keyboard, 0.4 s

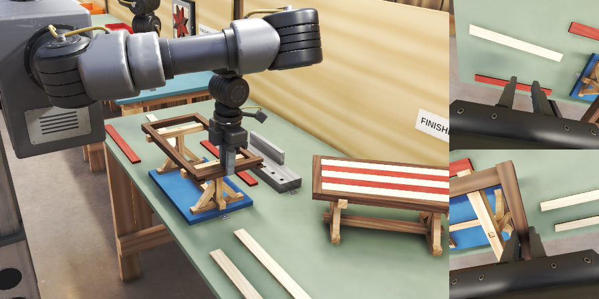R 11 547 961, -1 100 0, 50 0 -87, 19. L -255 510 1472, -1 100 0, 50 0 -87, 28. Base. Camera 714, 0 46 89, 100 -1 0

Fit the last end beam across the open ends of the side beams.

R> a1 f2 x19
